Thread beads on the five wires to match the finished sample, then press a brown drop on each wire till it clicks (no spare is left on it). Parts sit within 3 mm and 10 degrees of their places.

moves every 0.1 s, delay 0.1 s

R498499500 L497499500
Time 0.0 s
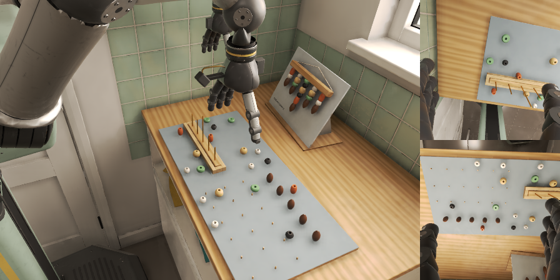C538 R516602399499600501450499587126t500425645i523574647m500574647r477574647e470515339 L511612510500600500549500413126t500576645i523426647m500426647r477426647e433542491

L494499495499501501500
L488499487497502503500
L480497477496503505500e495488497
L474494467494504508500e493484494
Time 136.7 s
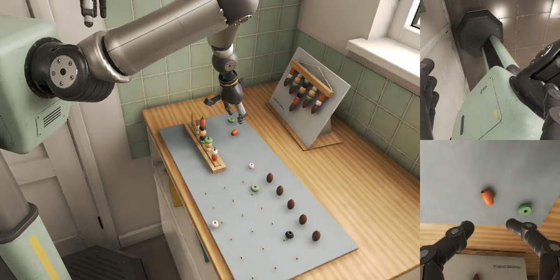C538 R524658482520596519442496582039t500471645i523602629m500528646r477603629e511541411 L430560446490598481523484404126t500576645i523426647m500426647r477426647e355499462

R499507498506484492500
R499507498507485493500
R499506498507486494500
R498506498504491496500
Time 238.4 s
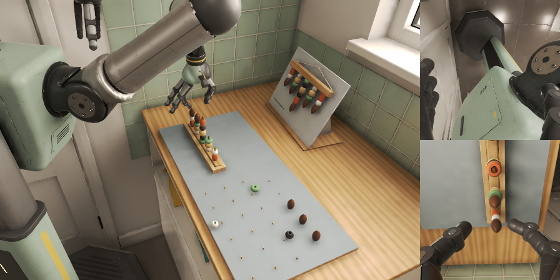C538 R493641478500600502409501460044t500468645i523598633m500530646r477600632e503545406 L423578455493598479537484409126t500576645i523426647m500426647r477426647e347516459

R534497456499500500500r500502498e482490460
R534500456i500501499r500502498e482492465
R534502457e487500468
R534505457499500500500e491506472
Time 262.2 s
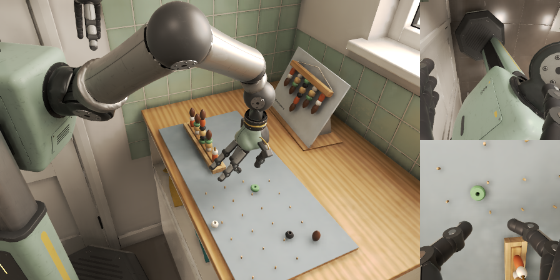C538 R529658419496600499409496459043t500468645i523598634m500529646r477603629e488544372 L424578455493598479537484409126t500576645i523426647m500426647r477426647e347517459

R535505458
R534505458i500502498
R534504458
R534503459
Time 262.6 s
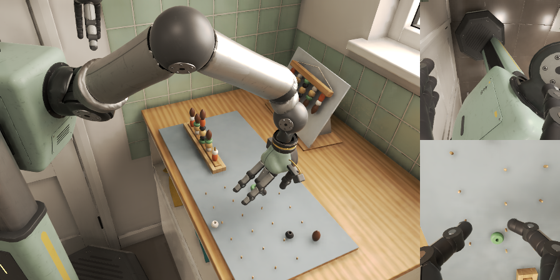C538 R547661399496600499409496459043t500468645i523601630m500529646r477603629e489546371 L424578455493598480537484409126t500576645i523426647m500426647r477426647e347517459

R535504459i500502498
R534504459
R533504460i500503497
R526503468
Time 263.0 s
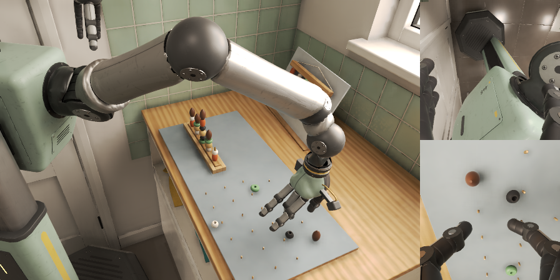C538 R561662383496600499409496459043t500468645i523601631m500529646r477603629e495550374 L424578455493598480537484409126t500576645i523426647m500426647r477426647e347517459

R518502477
R508500488
R502499496
hold
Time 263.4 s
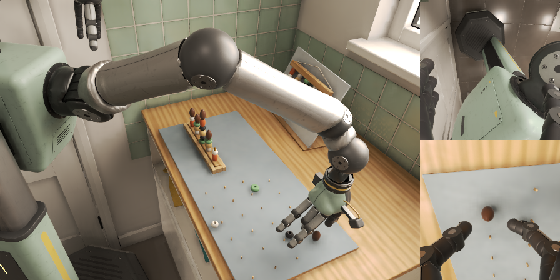C538 R570664372496600499409496459043t500468645i523601631m500529646r477603629e500555376 L424578455493598480537484409126t500576645i523426647m500426647r477426647e346517459

hold
R499509499t500501500i500502498m500499500
R500519499t500505500m500496500
R500520500t500508500m500492500
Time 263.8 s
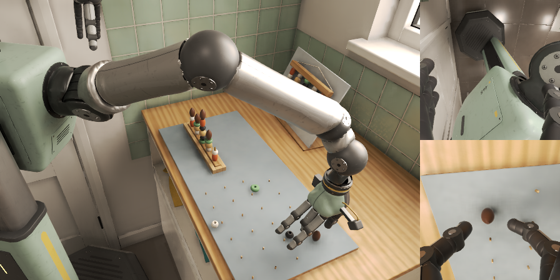C538 R569667372496600499409496460042t500469645i523600631m500529646r477603629e500556376 L423578455493598480537484409126t500576645i523426647m500426647r477426647e346517459

R500513500t500511500m500490500
R498506499t500511500m500489500
R498501499m500493500
Rt500503499i500502498m500496499r500499501
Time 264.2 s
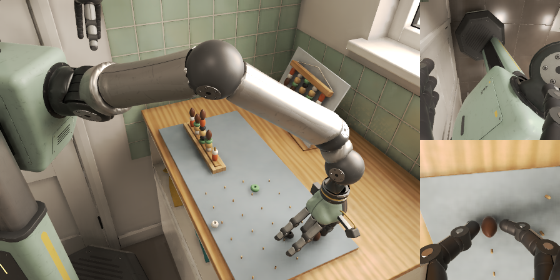C538 R570672372497600499409496460024t500478645i523600632m500520646r477603629e502560376 L424578455493598480537484409126t500576645i523426647m500426647r477426647e346517459

Rt500500501i500503497m500500501r500499500
Rt500502500i500502498m500496499
Rt500505498i500501499m500491497r500498502
R499496500t500508497i500497503m500487495r500496503
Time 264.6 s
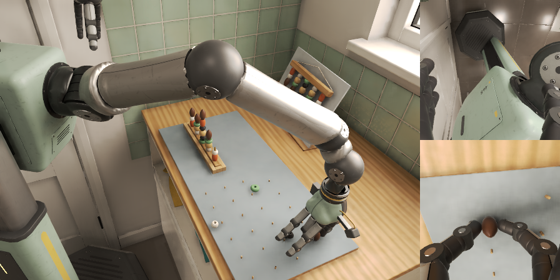C538 R570672372497600499409497460018t500481645i523599632m500516646r477599632e502560376 L424578455493598480537484409126t500576645i523426647m500426647r477426647e346517459

R499492500t500508497i500494504m500489496r500494504
R498487499i500494505m500489496r500493505
R498483499i500494505r500493505
R499479499i500493504r500493504
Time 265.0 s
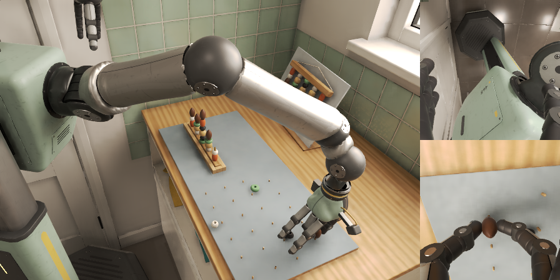C538 R570668372497600499409497460016t500482644i523593637m500515646r477593637e501558376 L424578455493598480537484409126t500576645i523426647m500426647r477426647e346517459

R497478502i500496503r500493504
R487482512r500493504
R475489525r500493504
R467491533r500493503e484485490
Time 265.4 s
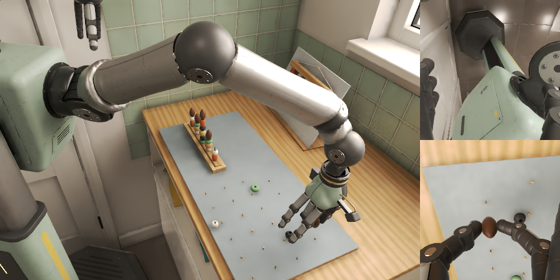C538 R566661376497600499409497460015t500482644i523587641m500515646r477584642e498553376 L424578455493598480537484409126t500576645i523426647m500426647r477426647e346517459

R464491536e484487490
R462491538e485488493
R462491538
R463491537
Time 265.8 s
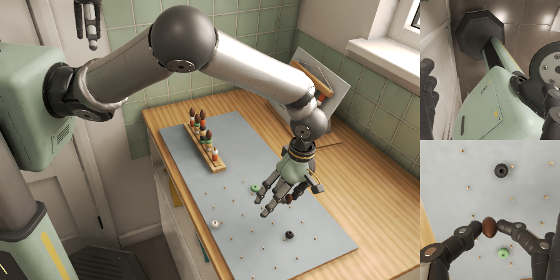C538 R551657392497600499409497460015t500482644i523588640m500515646r477578644e490546372 L423578455493598480537484409126t500576645i523426647m500426647r477426647e347517459

R463491537
R463491538
R463492538e497498498
R463492537e503510490
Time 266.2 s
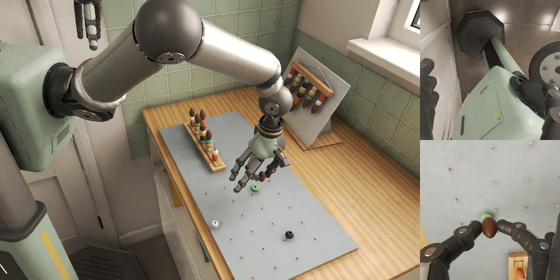C538 R536654409497600499409497460015t500482644i523588640m500515646r477578644e485541371 L424578455493598480537484409126t500576645i523426647m500426647r477426647e347517459

R463492537e509521486
R464491537e511518494
R463491538e511509505
R463491537e512504512
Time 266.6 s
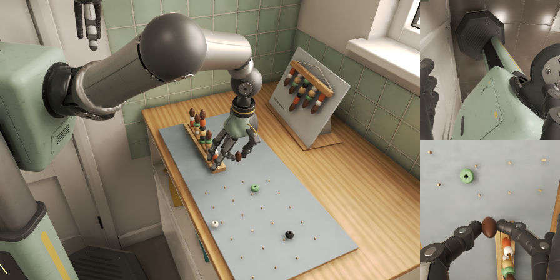C538 R522651424497600499409497460015t500482644i523588640m500515646r477578644e487547367 L424578455493598480537484409126t500576645i523426647m500426647r477426647e347516459

R465492535
R471493529
R480495520
R489497510
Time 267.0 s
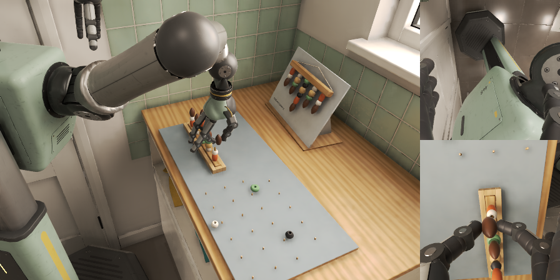C538 R508648439497600499409497460015t500482644i523588640m500515646r477578644e492548372 L423578455493598480537484409126t500576645i523426647m500426647r477426647e347517459

hold
hold
hold
R499505499500500502500
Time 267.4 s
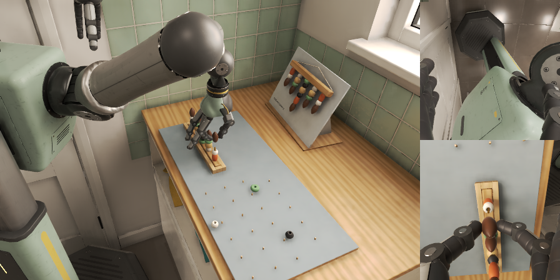C538 R505647442497600499409497460015t500482644i523588640m500515646r477578644e493548373 L424578455493598480537484409126t500576645i523426647m500426647r477426647e347517459

R499510499499500503500
R500512499
R499511500500500501500
R498508500
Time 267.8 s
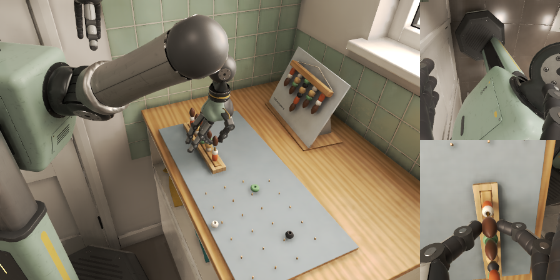C538 R506651442494600498409494460015t500482644i523588640m500515646r477578644e495550375 L424578455493598480537484409126t500576645i523426647m500426647r477426647e347517459

R499506499
R499504499
R499503499
hold
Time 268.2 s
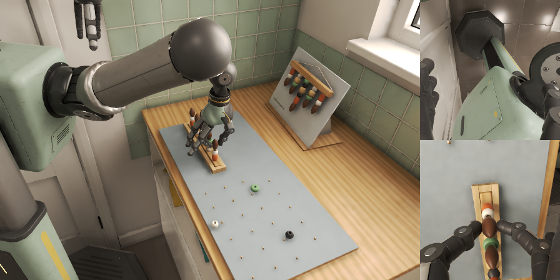C538 R505654442493600498409493460015t500482644i523588640m500515646r477578644e497551376 L423578455493598480537484409126t500576645i523426647m500426647r477426647e347517459

R499500499
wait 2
R498500500t500511496i500501499m500485494r500501500
R499502500t500520491i500503498m500471485r500504499
R499504499t500529484i500502498m500459473r500503499
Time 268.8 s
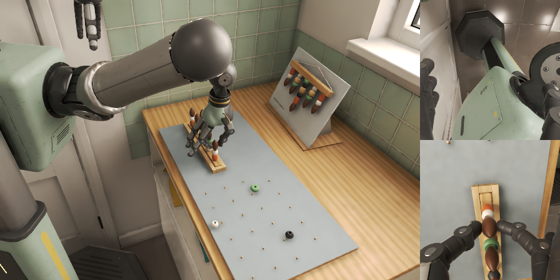C538 R506655442493600498409493460015t500482644i523588640m500515646r477578644e497552376 L424578455493598480537484409126t500576645i523426647m500426647r477426647e347517459

R499505499t500529484i500502498r500499500
R498505499t500528485
R498506499i500495503m500459473r500498501
Ri500493504r500499501
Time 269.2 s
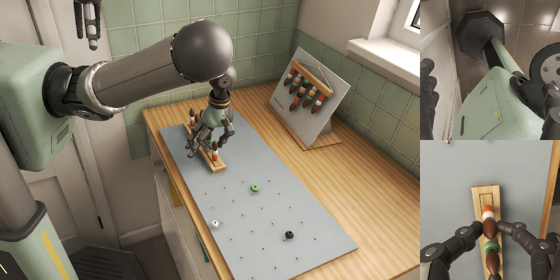C538 R506656442493600498409493460013t500484643i523589640m500515645r477580644e498552376 L423578455493598480537484409126t500576645i523426647m500426647r477426647e347517459

hold
hold
R498501499i500496502r500499500
R498497499
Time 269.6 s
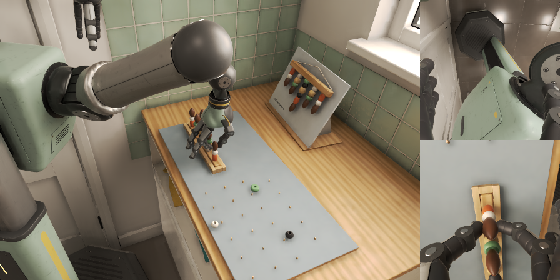C538 R506656442494600498409494460013t500484643i523583643m500515645r477579645e498552376 L423578455493598480537484409126t500576645i523426647m500426647r477426647e347517459

R498495499
R498494499t500526487i500498501m500461476r500499500
R498495499t500520491i500497501m500468483r500497501
Rt500515494i500496502m500476489r500496502
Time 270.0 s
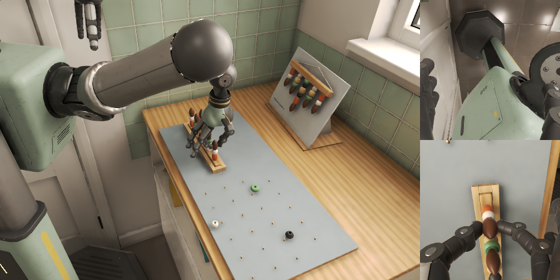C538 R506656442493600498409493460013t500484643i523580644m500515645r477578645e497552376 L424578455493598479537484409126t500576645i523426647m500426647r477426647e347517459

Rt500517493i500497501m500473487r500499501
R500498499t500520491m500469483r500501500
Rt500517493m500474487
R499499499t500506498i500501500m500491497r500499500
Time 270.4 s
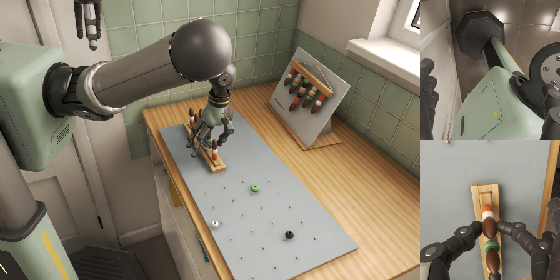C538 R505655442493600498409493460014t500483644i523576646m500515646r477576646e497552376 L424578455493598480537484409126t500576645i523426647m500426647r477426647e347517459

Rt500499500m500501500r500499500
R499500499
R499501499t500499500
Rm500500499
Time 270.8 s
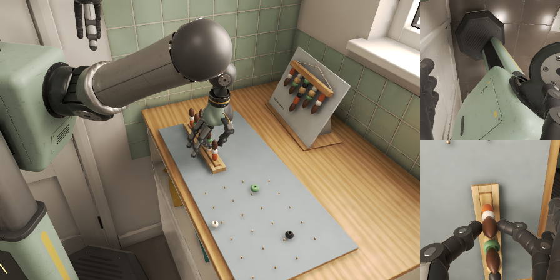C538 R505655442493600498409493460018t500481644i523577646m500517646r477575646e497552376 L424578455493598480537484409126t500576645i523426647m500426647r477426647e347517459

R498500499t500497500i500502499m500503500r500502499
R498499499t500492500i500510495m500508500r500510495
R499496499t500486500i500517490m500512501r500514493
R501490495t500486500i500517489m500513500r500518490
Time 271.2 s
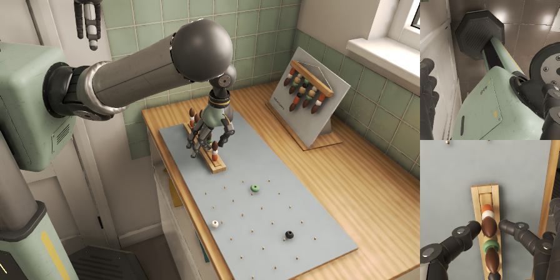C538 R505656441493600498409493460023t500478644i523580645m500520646r477577645e497552376 L424578455493598480537484409126t500576645i523426647m500426647r477426647e347517459

R503483490t500487500i500515489m500512500r500514491
R505472483t500488500i500510492m500512500r500511493
R508463478t500488500i500507495m500512500r500508494
R509458475t500492500r500506495
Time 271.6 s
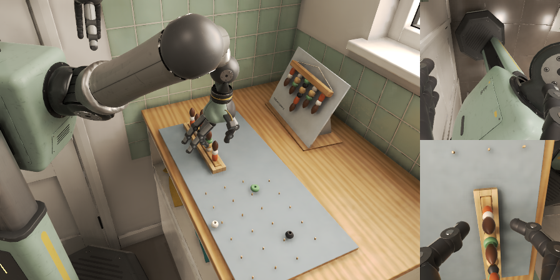C538 R507648438493600498409493460053t500464644i523599632m500534646r477596634e491548372 L424578455493598479537484409126t500576645i523426647m500426647r477426647e347517459

R510457474
R510458475i500501499r500504496
R509460477r500504496e478489492
R507468481e489498493
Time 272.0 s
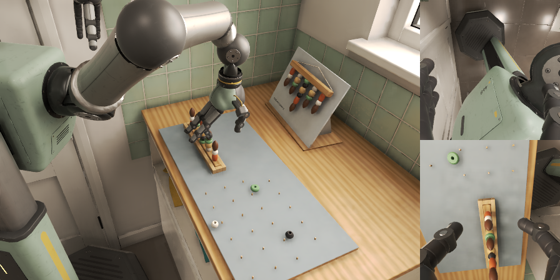C538 R511632428494600499409494460068t500456645i523602630m500542646r477598633e478540365 L423578455493598480537484409126t500576645i523426647m500426647r477426647e347517459

R505478486e498503495
R502488492e501502498
Rr500504496
hold
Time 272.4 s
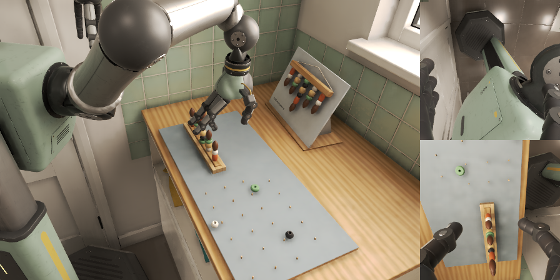C538 R515620421493600499409493460069t500456644i523603629m500543646r477598633e474540362 L424578455493598480537484409126t500576645i523426647m500426647r477426647e347517459

hold
Rr500506494
hold
Rr500504496
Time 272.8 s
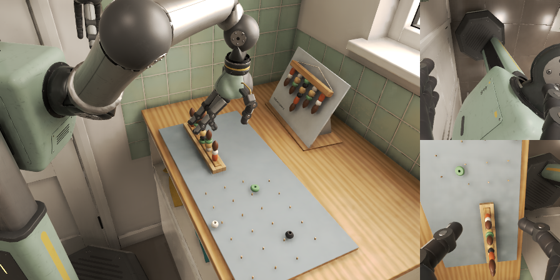C538 R514620421493600498409493460069t500456644i523603629m500543646r477598633e474540362 L423578455493598480537484409126t500576645i523426647m500426647r477426647e347517459

Rr500504496
hold
Rr500504496
hold
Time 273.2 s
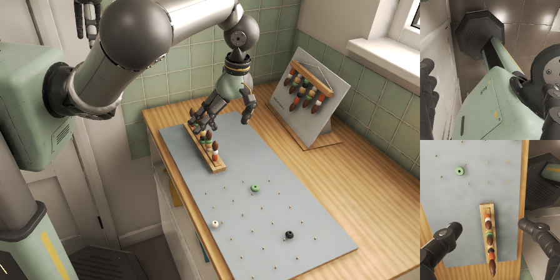C538 R515620421493600498409493460069t500456644i523603629m500543646r477598633e474540362 L424578455493598480537484409126t500576645i523426647m500426647r477426647e347517459

hold
hold
